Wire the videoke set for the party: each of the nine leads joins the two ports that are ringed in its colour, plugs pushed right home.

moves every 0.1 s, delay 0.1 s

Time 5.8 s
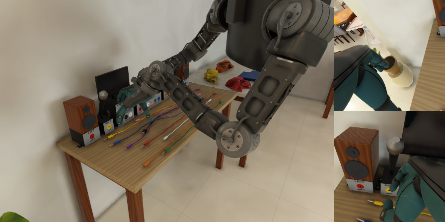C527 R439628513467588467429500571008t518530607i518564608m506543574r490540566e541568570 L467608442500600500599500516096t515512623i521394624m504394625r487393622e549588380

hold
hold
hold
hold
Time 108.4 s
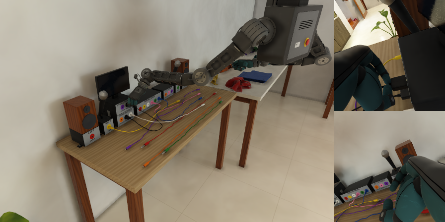C527 R620618644426544449438484577008t518530606i518564608m507543575r490540566e758592627 L443652560473596501538510592000t515462606i519446609m507455563r490457556e548598545

L496499502
L495498503
L495497504
L494496505
L494495505
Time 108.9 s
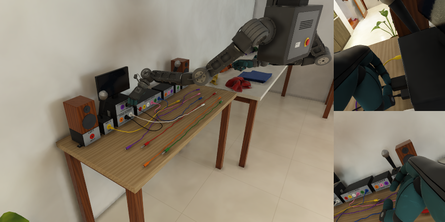C527 R620618644426544449438485577008t518530606i518564608m507543575r490540566e757592628 L443652560474596500538510592000t515462606i519446609m507455563r490457556e548597546

L493495506
hold
hold
hold
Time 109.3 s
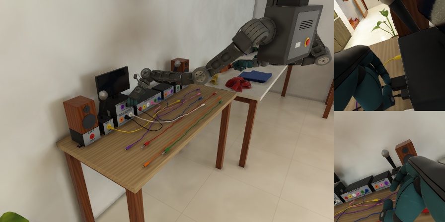C527 R620618643426544449438485577008t518530606i518564608m507543575r490540566e757592628 L443652560474597500537510592000t515462606i519446609m507455563r490457556e547597546

L490493508t504489494i502512492
L487492512t504488494
L484489516
L480487519i502513492
hold
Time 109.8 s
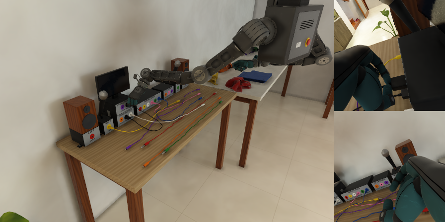C527 R621619643427545449438485577008t518530606i518564608m507543575r490540566e757592628 L443652561475597499537511592000t515461606i519445609m507455563r490457556e545594548

L480486517
L479487516
hold
L480487517
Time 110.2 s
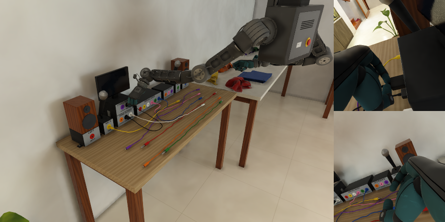C527 R622619643427545449438485577008t518530606i518564608m507543575r490540566e757592628 L443652561475597498536511593000t514460606i518444609m507455563r490457556e545594549

L481487519
L480486518
L480485517
L480487517
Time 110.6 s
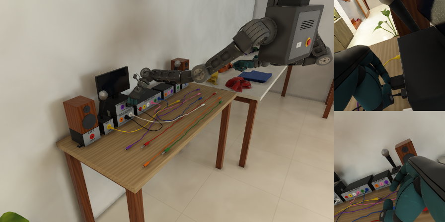C527 R622619643427545449438485577008t518530606i518564608m507543575r490540566e757592628 L443652561475597498536511593000t514460606i518444609m507455563r490457556e545594549

L480489517
L480488517
L481488516
L487494507
L494499499
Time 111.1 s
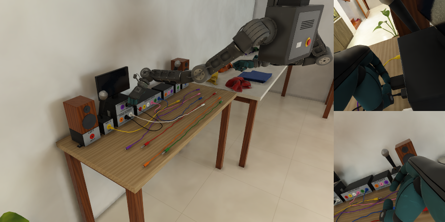C527 R621619643426545449438485577008t518530606i518564608m507543575r490540566e757592627 L443652561474597499537510592000t514460606i518444609m507455563r490457556e546595548

L495500498
L496500500
hold
hold
L495499502
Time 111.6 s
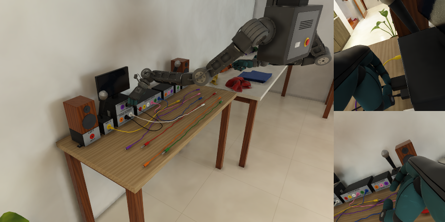C527 R620618644426544449438484577008t518530606i518564608m507543575r490540566e758592627 L443652560473596501538510592000t515462606i519446609m507455563r490457556e548598546

L495498503
L494497504
L494496504
L493495505
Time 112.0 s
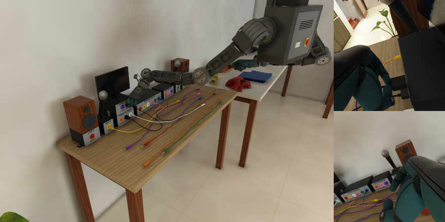C527 R620618644426544449438485577008t518530606i518564608m507543575r490540566e757592628 L443652560474596500538510592000t515462606i519446609m507455563r490457556e548597546

L493494506
hold
L492495505
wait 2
L490493508
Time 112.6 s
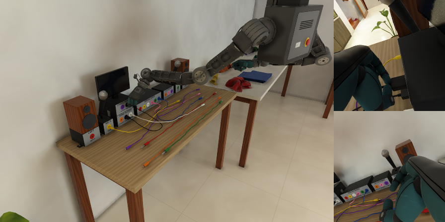C527 R620618643426544449438485577008t518530606i518564608m507543575r490540566e757592627 L443652560474597500537510592000t515462606i519446609m507455563r490457556e547597546

L487492511t504488493i503514491
L483489515
L480487519
L479486519
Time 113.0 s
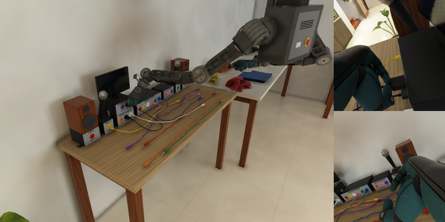C527 R621619643427545449438485577008t518530606i518564608m507543575r490540566e757592628 L443652561475597499537511592000t514461606i519445609m507455563r490457556e545594549

hold
L478486517
L478486516
L479486518
L480486520
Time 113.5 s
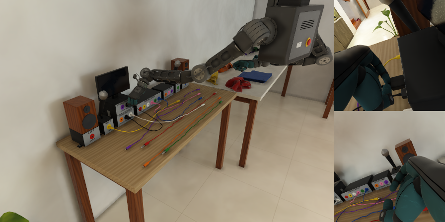C527 R622619643427545449438485577008t518530606i518564608m507543575r490540566e757592628 L443652561475597498536511593000t514460606i518444609m507455563r490457556e545594549

L479485519
hold
L478487518
L478488518
hold
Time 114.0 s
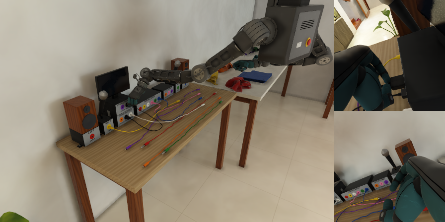C527 R622619643427545449438485577008t518530606i518564608m507543575r490540566e757592628 L443652561475597498536511593000t514460606i518444609m507455563r490457556e545593549

L480488516
L487493508
L493499499
L495500498
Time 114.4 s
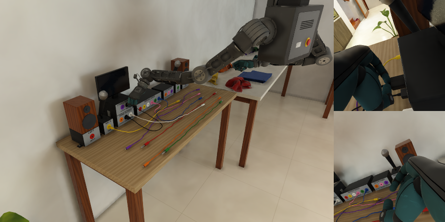C527 R621618644426544449438485577008t518530606i518564608m507543575r490540566e758592627 L443652561473596500537510592000t514461606i519445609m507455563r490457556e548597546

L495500500
hold
hold
L495498503
